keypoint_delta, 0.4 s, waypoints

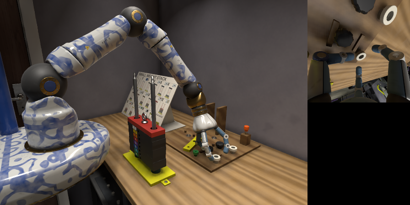R 209 390 649, 26 89 -38, 50 -46 -74, 57, tips 0 -20 132, 39 22 147, -39 23 147. Base. Camera 431, -1 28 96, 100 3 0

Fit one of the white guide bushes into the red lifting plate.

R500506500502498497498502504t500500501i499500500m500500500 B500500500
